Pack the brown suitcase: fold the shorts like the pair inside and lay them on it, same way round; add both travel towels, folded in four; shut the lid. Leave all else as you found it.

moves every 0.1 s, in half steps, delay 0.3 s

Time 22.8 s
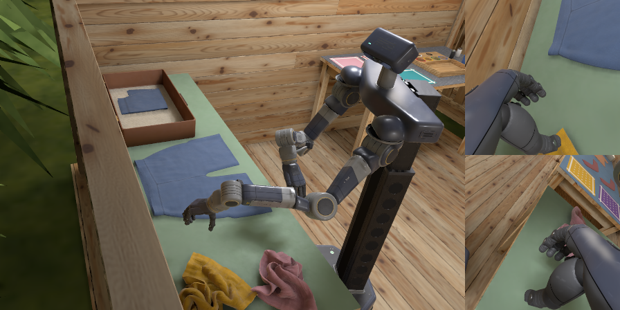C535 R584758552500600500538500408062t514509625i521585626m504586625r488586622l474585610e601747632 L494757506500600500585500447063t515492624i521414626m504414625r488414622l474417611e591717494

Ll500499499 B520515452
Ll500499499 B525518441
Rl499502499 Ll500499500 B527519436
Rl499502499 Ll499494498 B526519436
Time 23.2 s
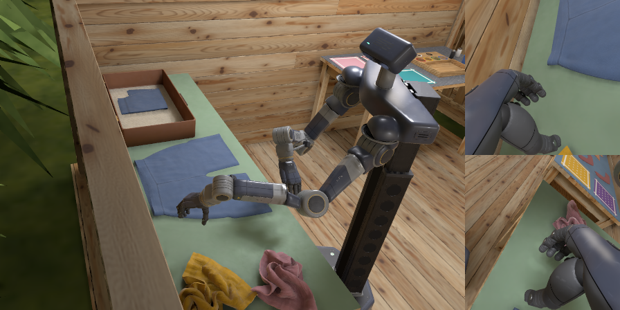C535 R578757555500600500532500405062t514509625i521585626m504586625r488586622l474583611e601747633 L486757515500600500581500441063t515492624i521414626m504414625r488414622l473417611e584717496

Rl499504499 B524517442
Rl500501499 B519514453
Rl500501499 Ll500499500 B513510467
Rl500502499 L506496501 B506505483
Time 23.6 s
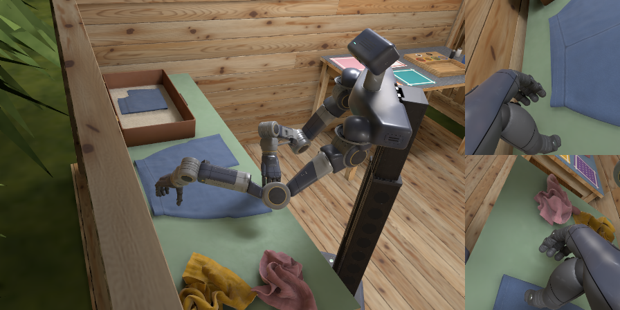C535 R561758564500600500513500401062t514509625i521585626m504586625r488586622l473583611e599747635 L462758542500600500568500427063t515492624i521414626m504414625r488414622l474416611e556717504

R506498499l500501499
Rl500502499 Ll499498499
Ll499498499
Rl499506499
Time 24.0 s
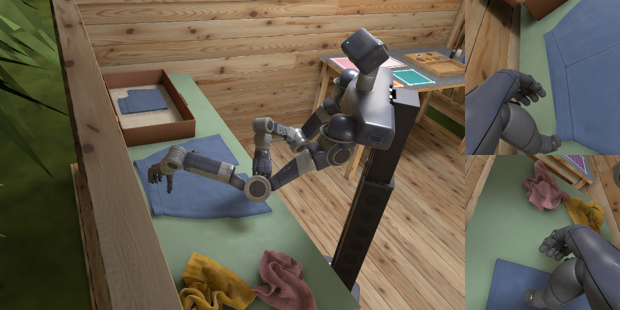C535 R554758569500600500504500400062t514509625i521585626m504586625r488586622l474582611e598747637 L454758556500600500561500421063t515492624i521414626m504414625r488414622l474415610e541717511

Ll500499500
Rl499503499
Rl499502499
Ll500498499
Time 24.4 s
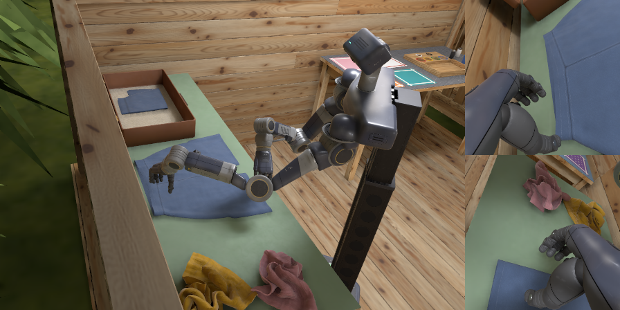C535 R555757568500600500505500400062t514509625i521585626m504586625r488586622l474583611e598747637 L455757556500600500562500421063t515492624i521414626m504414625r488414622l473417611e542717511

Rl500501500 Ll500498499
hold
R502504502 L502504502l500499500
R502518500l499502499e498518500 L502516502l500499500e498516504
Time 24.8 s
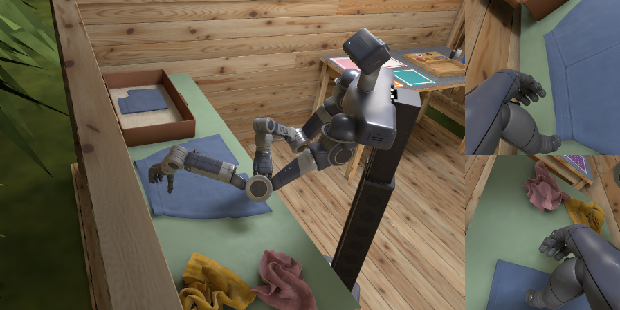C535 R555757568500600500505500400062t514509625i521585626m504586625r488586622l474582611e598747637 L455757556500600500562500421063t515492624i521414626m504414625r488414622l474417611e542717511

R502534500l499502499e498536500 L504532500e498534502
R502546502e500544500 L504544500l499498499e500544502
R502548502l500502499e504544500 L502548500l499498499e500542504
R504546500e502542500 L502546502e500540504
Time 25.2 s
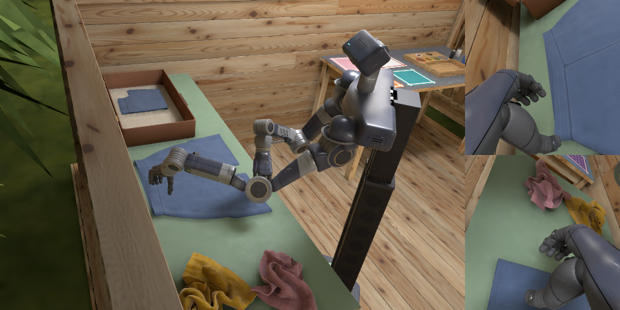C535 R555761568500600500505500400062t514509625i521585626m504586625r488586622l474583611e599748637 L455760556500600500562500421063t515492624i521414626m504414625r488414622l474417611e542719511

R504540500e500540502 L504540502l500499500e498540504
R502538502l499506499e498538502 L504536502l499494498e498538504
R502538502e498538500 L504536502e498538504
R502534500e496538500 L502532500e498536502
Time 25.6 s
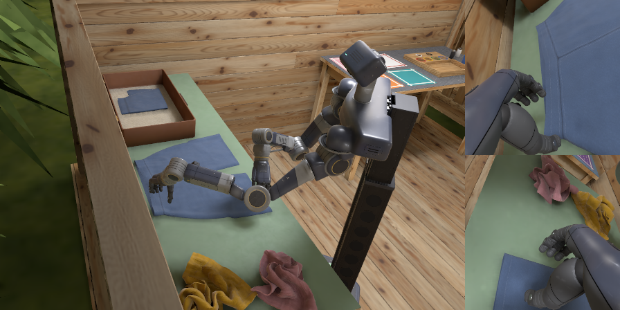C535 R555771568500600500505500400062t514509625i521585626m504586625r488586622l474580611e599758637 L455771556500600500562500421063t515492624i521414626m504414625r488414622l474418611e542728511

R502524500e492534499 L502522500l500499500e496532500
Rl499502499
hold
Ll499498499
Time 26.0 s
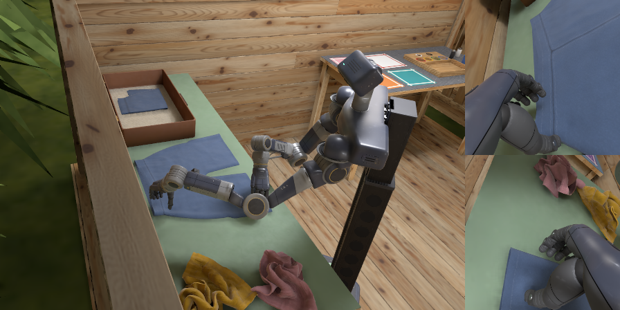C535 R555780568500600500505500400062t514509625i521585626m504586625r488586622l473586610e598769637 L455780556500600500562500421063t515492624i521414626m504414625r488414622l474416611e542739511

Rl500501500 Ll499498499
Rl500501500
R502502502 L502502502l500499500
R504506504500498500500l500502499 L502506502l500499500
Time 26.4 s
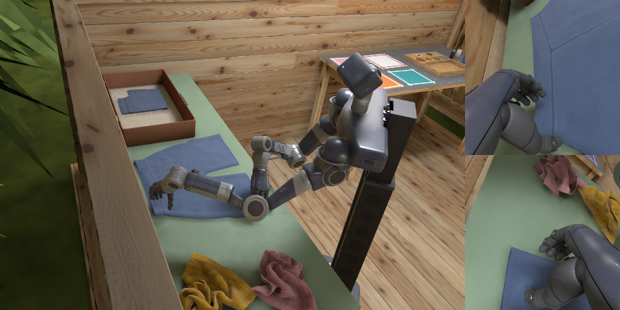C535 R555780568500600500505500400062t514509625i521585626m504586625r488586622l473584611e598769637 L455779556500600500562500421063t515492624i521414626m504414625r488414622l473416611e542739511

R503510508500496500500 L504510504
R503518510500496500500 L501516506l500498499
R503524512500494500500l500501500 L499520508
R503520512500494500500l500501500 L501516506
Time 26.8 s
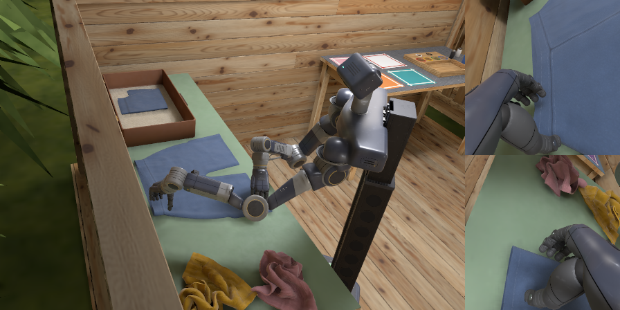C535 R555781569500600500506500400062t514509625i521585626m504586625r488586622l474584611e599769637 L455781556500600500562500421063t515492624i521414626m504414625r488414622l473416611e542740511

R503512508 L502512504l500499500
R504506504l499502499 L502504502500502500500l498494498
hold
hold
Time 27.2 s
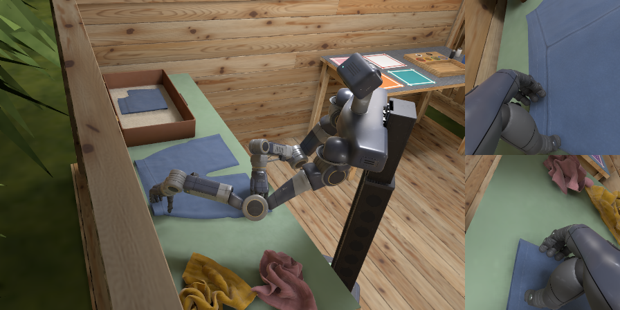C535 R555785571500600500510500400062t514509625i521585626m504586625r488586622l474584611e601771638 L454785557500600500562500421063t515492624i521414626m504414625r488414622l474418611e542741513

Rl500501500 L504498502l500499500
Rl499506498 L504500502
R502502500
R502504500 L502502500l500498499
R504506500l500501500 L502502500l499498499
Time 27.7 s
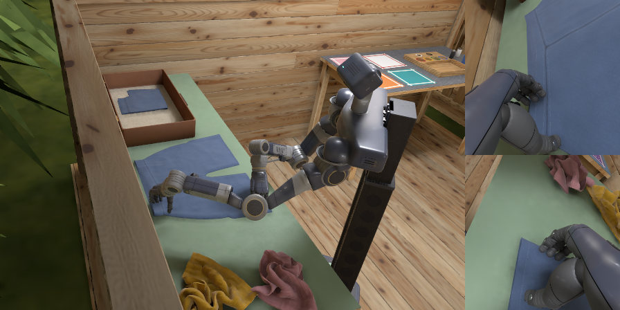C535 R555786571500600500510500400062t514509625i521585626m504586625r488586622l474583611e601771638 L454785557500600500561500421063t515492624i521414626m504414625r488414622l473415610e542741513

R502506502 Ll500498499
R502506502 L504500502l500499500
R502504502l499502499 Ll500499500
R502504500l499502499 L502500500
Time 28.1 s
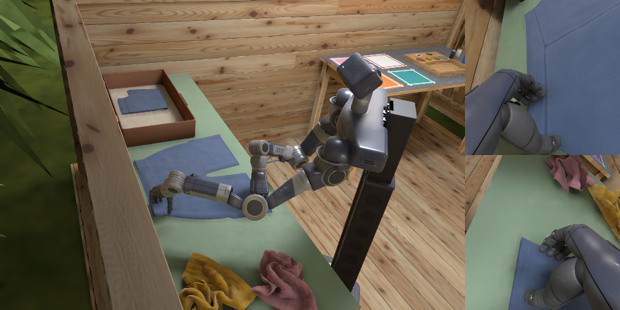C535 R555787571500600500510500400062t514509625i521585626m504586625r488586622l474584611e602771638 L454786557500600500561500421063t515492624i521414626m504414625r488414622l473416611e542741514

R502506500t501502500i500498500m500499500r500494500l499497499 L502502500l499498499
R502506500t501507500i500496500m500498500 Ll499498499
R502506502t501510499i500495500m500497500
Rr500498500 L502500500l500499499
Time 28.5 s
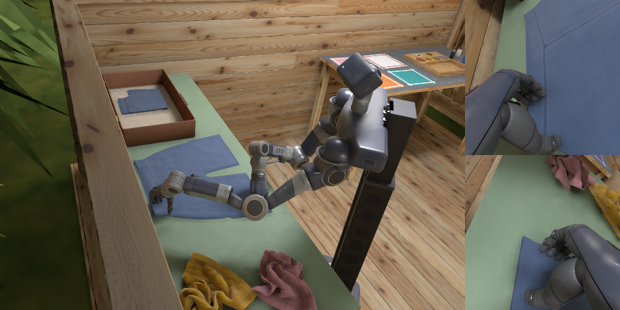C535 R555788571500600500510500400062t514509625i521585626m504586625r488586622l473584611e602771638 L454786557500600500561500421063t515492624i521414626m504414625r488414622l473415610e542741514

R502506502500500500500t500506500i500496500m500496500r500497500l500498500 L502502500l500499500
R504504502t500503500m500496500r500495500l500496500 L504502502l500499500
Rm500496500l500496500 Ll499494498
Ri500498500m500497500r500496500l500496500 L502500500
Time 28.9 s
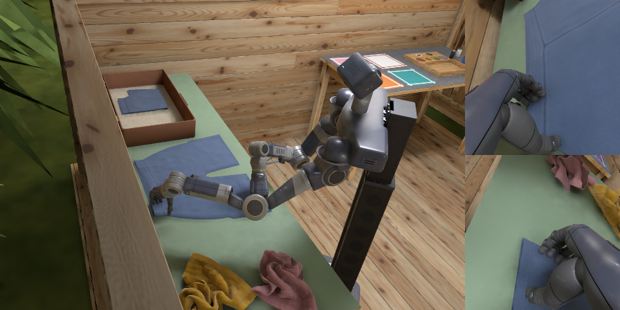C535 R555788571500600500510500400053t515514624i521581626m504583625r488580622l472582609e603772638 L454787557500600500561500421063t515492624i521414626m504414625r488414622l474418611e542741514

Rt501501500 Ll500498499
R502504500m500498500r500498500 Ll500499500
Rl500499500 Ll500499500
Rr500499500
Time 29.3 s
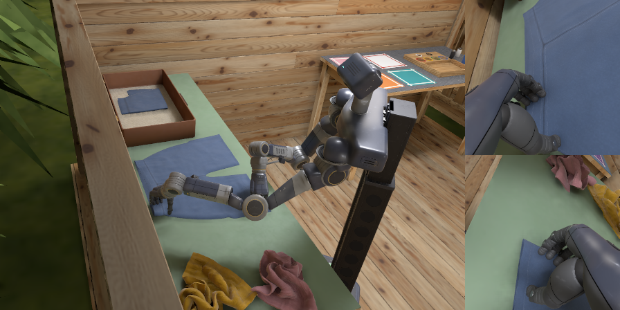C535 R555788571500600500510500400050t514515624i521579626m504580625r488574622l472576609e603772638 L454788557500600500561500421063t515492624i521414626m504414625r488414622l474416611e542741514

Rl500499500 Ll499498499
Ri500499500r500499500 L502500500l499498499
L502502500
R504506502 L504502502l500499500
L504504502
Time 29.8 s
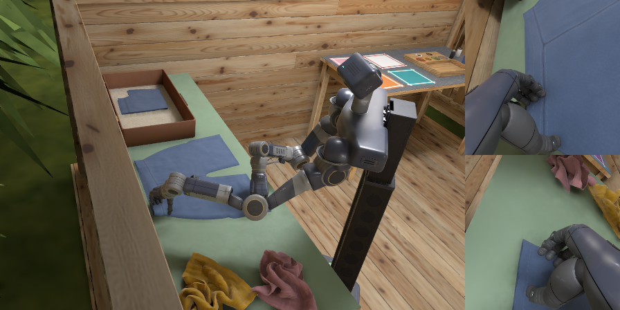C535 R555788571500600500510500400049t515514624i521578626m504579625r488573622l472575609e603772638 L454788557500600500561500421063t515492624i521414626m504414625r488414622l474415610e542741514

Li500500499
Ll500498499
R502506502 L502504500l499498499
hold
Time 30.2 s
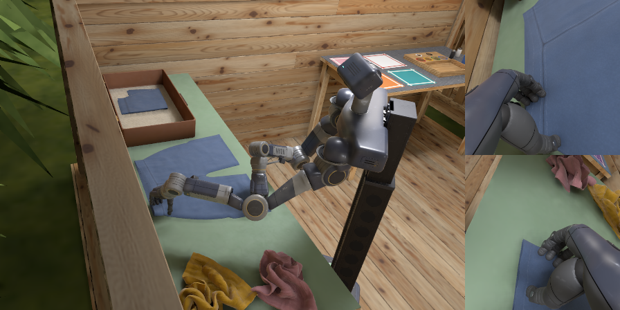C535 R555788571500600500510500400049t514514624i521578626m504579625r488573622l472575609e603772638 L454788557500600500561500421062t515492624i521414626m504414625r488414622l473416611e542742514

Ll500499500
L504504500
hold
L502506500i500500501l499498499
Ll499498499
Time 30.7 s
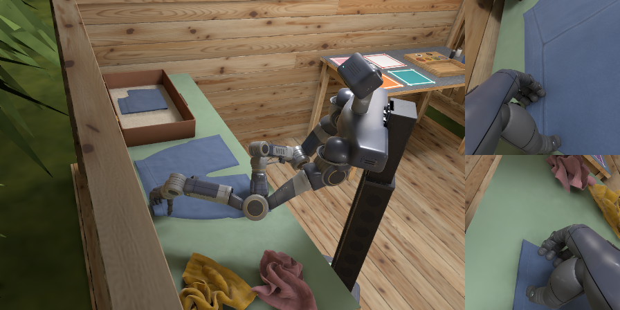C535 R555788571500600500510500400049t515514624i521578626m504579625r488573622l472575609e603772638 L454788557499600500561500421062t515492624i521414625m504415625r488414622l473417611e542742514

hold
Ll500499499
Ll499494498
Lm500499501
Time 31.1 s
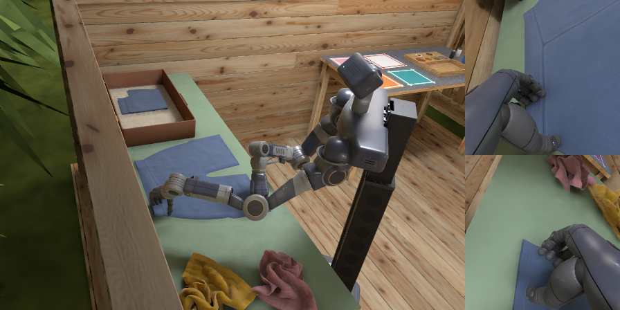C535 R555788571500600500510500400049t515514624i521578626m504579625r488573622l472575609e603772638 L454788557499600500561501421062t515492624i521415626m504415625r488414622l474418611e542742514

hold
Lt500499500
Ll500499500
Lm500500501r500501500l499494498
Rt501513498i500493499m500496500 Lt500495500i500504500m500505500r500505500l499499499
Rt503530493i500484497m500491498 L504506500l499499499
Rt505544484i499476494m500486497r500499500l500499500 Lt500495500m500505500r500505500
Rt505539483i499477493m500486497r500496500l500495500 Lt500496500i500504500m500505500r500505500l499497498
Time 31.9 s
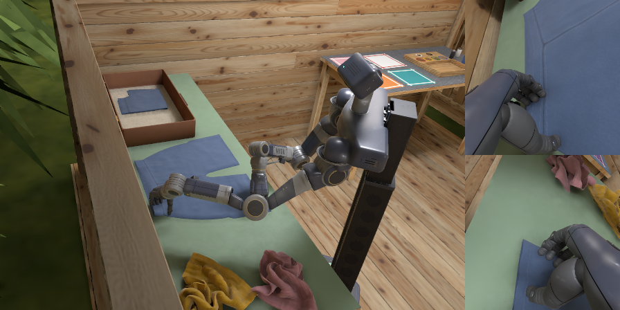C535 R555788571500600500510500400049t515514624i521578626m504579625r488573622l472575609e603772638 L454788557499600500561501421061t515492624i521415626m504415625r488414622l473414610e542742514

Rt503524489i500483495m501488498r500493500l500492500 Lt500496500i500504500m500505500r500505500l499497498
R504504500i500483495m501490499r500492500l500492500 Lt500496500i500505500m500505500r500505500l499494498
Rt503518491i500481494m500492499r500492500l500493500 Lt500496500i500505500m500505500r500505500l499492498
Rt503520489i499479493m500491498r500493500l500494500 Lt500496500i500505500m500505500r500505500
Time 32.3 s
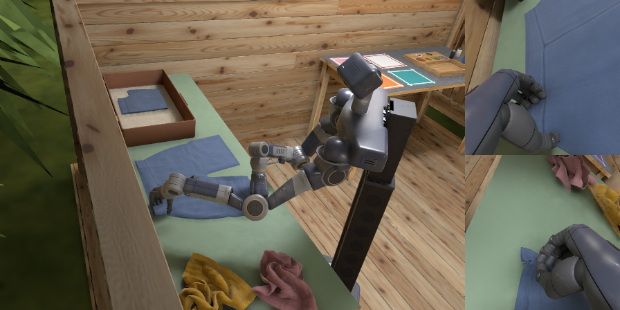C535 R555789571500600500510500400000t517548615i520561622m504564622r488570622l472572610e603772638 L454788558499600500561501421052t515487625i521419626m504420625r488421622l473417611e542742514

R502508500t503522488i499478492m500491497r500494500l500494500 Lt500496500i500506500m500505500r500505500
Rt503523487i499477491m500490497r500495500l501495500 Lt499496500i500506500m500505500r500505500
R502508500t503524486i499476490m500490496r500496500l501496500 Lt499496500i500506500m500505500r500505500
R504508500t503525485m501490496r500496499l500497500 Lt500495500i500507500m500505500r500505500
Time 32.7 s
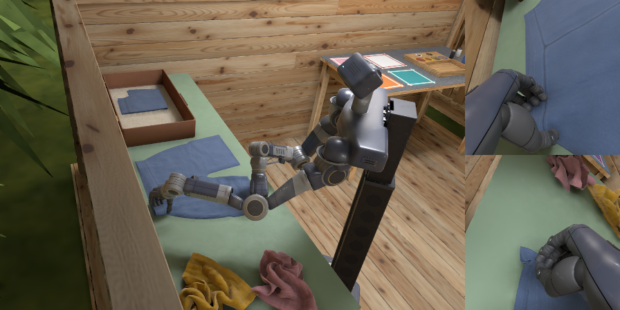C535 R555788571500600499510500400000t517548617i521561624m504559623r488561622l472563610e603772638 L454788558499600500561501421044t516483625i521423626m504424625r488427622l472410609e542742514

Ri497474489m501491496l500497500 Li500507500m500505500r500505500
R506508503t502524485m501491497r500497500l500497500 Lt500495500i500507500m500505500r500505500
Rt503525484 Lt500495499i500508499m500505500r500505500
R500508502i499473488m501490496r500497500l500498500 Lt500495500i500508499m500505500r500505500
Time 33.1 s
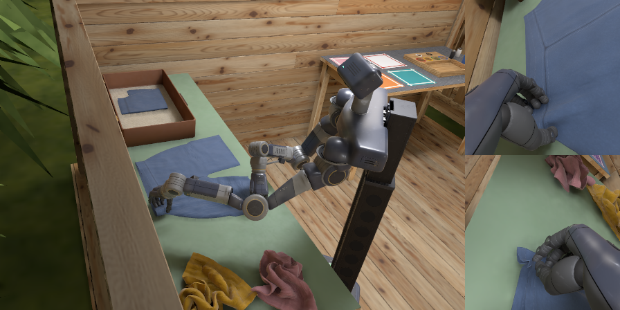C535 R555788571500600499510499400000t518551618i524560625m504555623r488555622l472557610e603772638 L454788558499600501561501421034t515479625i521430626m504430625r488434622l472409609e542742514

Rt504525484i500472488 Lt499495500i500508499m500505500r500505500
R500508500l500498500 Lm500505500r500505500
Rt504526483i499472487m501489495r500498500 Lt499494499i500506499m500505500r500505500
R502508502i498472487 Lt499494499i500506499m500505500r500506500
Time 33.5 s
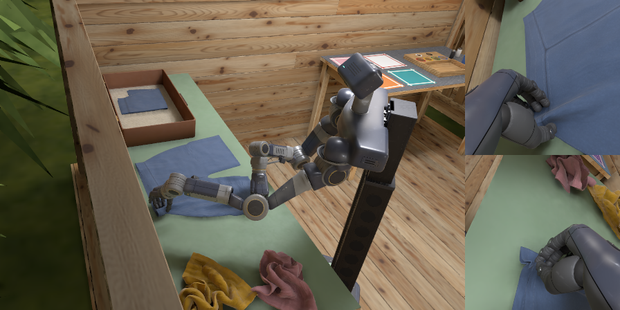C535 R555788571500600499510499400000t517551618i520560626m504554624r487553622l472555610e603772638 L454788558499600500561501421024t516475625i521436626m504435625r488440622l472409609e542742514

R502506502t504527483 L502506496i500505500m500505500r500506500
Ri498471486r500498499l500499500 Lt499496500i500505500m500504500r500506500
Rt503527482 Lt499496500i500505500m500504500r500506500
R504508500t503528481i497470486m500488494 Lt499495500i500506500m500505500
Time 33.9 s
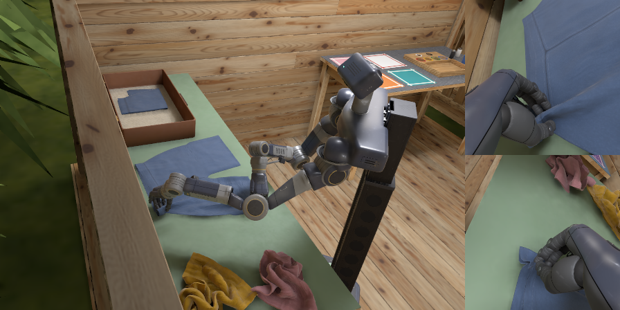C535 R555788571500600499510499400000t518551618i522560626m505554624r487552622l472553610e603772638 L454788558500600500561501421014t516470624i521441625m504442625r488446622l472409609e542742514

Rr500498500 Lt499494499i500506499m500505500
Rl500499500 Lt499493499i500507499m500505500r500501499
L502506498t499494499i500507498m500505500
Ri498469485 Lt499497499i499504499m500501500
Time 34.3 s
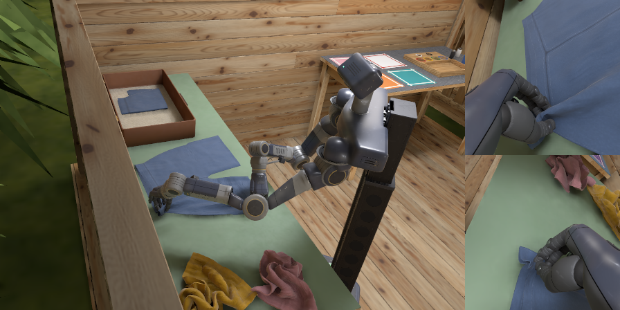C535 R555788571500600499510499400000t518551619i521560627m504553624r487551622l472552610e603772638 L454788558500600500561500421006t516468625i521447626m504447626r488453622l472409609e542741514

R502506502 Lt501478492i498510496m500506497l500501500
L502506496t504461482i497519491m501510494l501502501
R502508502r500498499 Lt507452472i497525486m501514492l500503501
Ll500503501
Ll500502500
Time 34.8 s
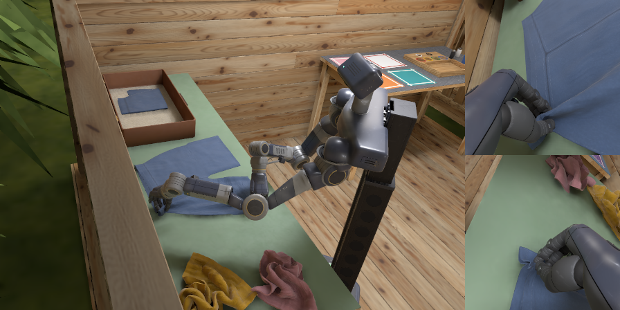C535 R555788571500600499510499400000t518551619i522560627m504553624r487550622l472551610e603772638 L454788558500600500561500421002t515467625i521451625m504449625r488453621l472410609e542741514

Ll501500500
Rr501499500 Ll501500500
Li497527486m501514493l500501500
Ll500501500
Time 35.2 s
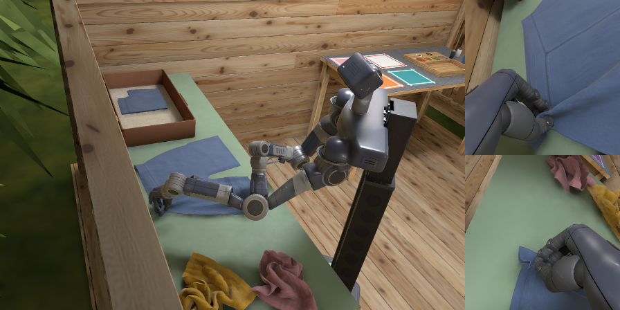C535 R555788571500600499510499400000t518551619i522560627m504552624r487550622l472551610e603772638 L454788557500600500561500421000t516465625i521450626m504449625r488453621l472414610e542741514

hold
L502506498t506454472l500501500
Rt503529481 Ll500501500
hold
Rl500499500
hold
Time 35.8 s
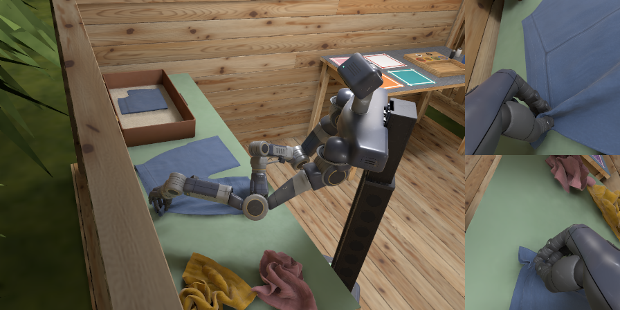C535 R555788571500600499510499400000t518551619i522560627m504552624r488550622l472551610e603772638 L454788557500600500561500421000t516465625i521450625m506450625r488453621l472415610e542741514

Rm501489494
Ll500501500
hold
hold
Rm502490495
hold
Rt503529480
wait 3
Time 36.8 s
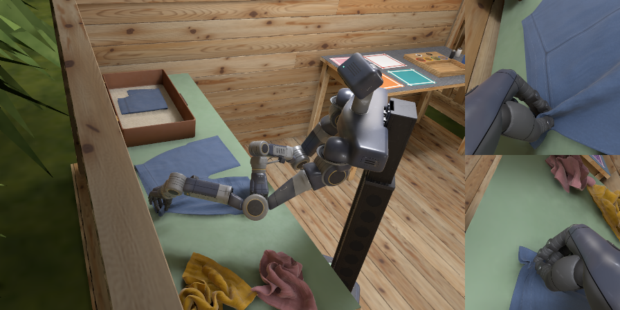C535 R555788571500600499510499400000t518552619i522560627m504551624r488549622l472550610e603772638 L454788557500600500561500421000t516465625i521450625m506450625r488453621l472416610e542741514

hold
R504508500
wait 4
R504504502 L502504500
R502500504 L502498502i497527485
R501492506500498500500 L500492504
R501482510500498500500i497468485 L499484506
R499476510500498500500 L499478508
R499476510r500498500 L501478508
R499478510500498500500 L501478508
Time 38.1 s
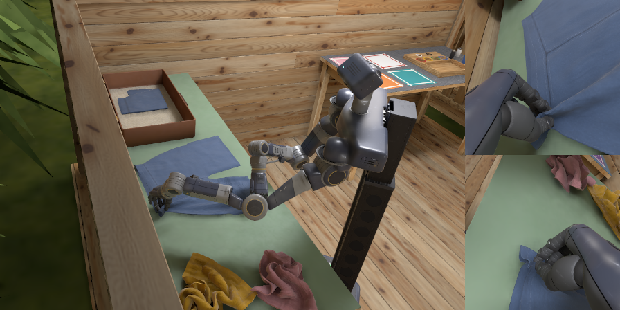C535 R555787572500600500510500401000t518552620i522560627m504551624r488549622l472550610e602771639 L454788558500600500561500421000t516465625i521450626m506450626r488453621l472416610e541741514

R499478510 L499478508
R499478510502498500500m501490494r500499499 L499478508500502500500
R499476510 L499480508
R499476508500498500500 L499480508
